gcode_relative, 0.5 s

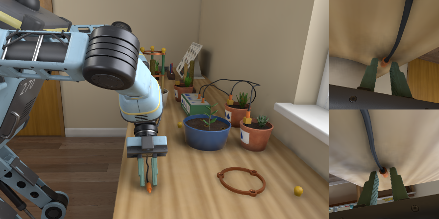R 465 -255 18, 3 -70 -71, 100 3 0, 22. L 443 335 19, -4 70 -71, -100 -7 -1, 23. Base. Camera 431 -841 418, 11 94 -32, 99 -11 3

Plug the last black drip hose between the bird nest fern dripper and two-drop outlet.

T1 G91 G1 X0.3 Y0.0 Z-5.1 A-0.1 B0.4 C-0.1 S0.0
T2 G91 G1 X0.0 Y0.4 Z-5.3 A-0.1 B0.2 C0.0 S0.0
M100 (base) -0.3 -0.1 0.0
